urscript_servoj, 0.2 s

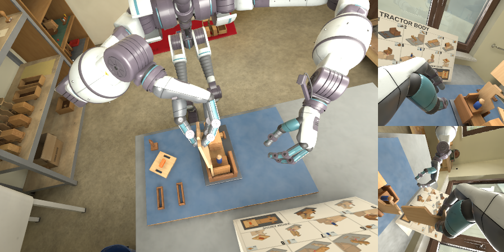R joints 124 38 -58 99 78 -64 -46, 863 -47 342, 74 1 -67, 0 100 1, 3, tips 22 42 153, 29 67 154, 6 64 155. L joints 140 59 -108 99 110 -24 48, 855 172 150, 0 -77 -64, -100 -1 0, 23, tips 21 -36 153, 30 -80 155, 6 -80 155. Torso joints 270. Base. Camera 1094 -40 771, -54 -6 -84, 15 97 -17
servoj([2.1705, 0.6589, -1.0152, 1.7205, 1.3698, -1.1125, -0.8060]) # right
rq_move(248) # right
set_thumb([0.022, 0.042, 0.153]) # right
set_index([0.029, 0.067, 0.154]) # right
set_middle([0.006, 0.064, 0.155]) # right
servoj([2.4427, 1.0234, -1.8866, 1.7274, 1.9127, -0.4158, 0.8357]) # left
rq_move(205) # left
set_thumb([0.021, -0.036, 0.153]) # left
set_index([0.030, -0.080, 0.155]) # left
set_middle([0.006, -0.080, 0.155]) # left
set_torso([0.270])
set_base([0.000, 0.000, 0.0000])

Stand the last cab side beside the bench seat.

servoj([2.1934, 0.5764, -1.0335, 1.7272, 1.3024, -1.1288, -0.7139]) # right
rq_move(255) # right
set_thumb([0.021, 0.051, 0.150]) # right
set_index([0.029, 0.062, 0.152]) # right
set_middle([0.006, 0.060, 0.152]) # right
servoj([2.4432, 1.0234, -1.8869, 1.7276, 1.9118, -0.4153, 0.8369]) # left
set_index([0.030, -0.079, 0.155]) # left
set_middle([0.006, -0.080, 0.154]) # left
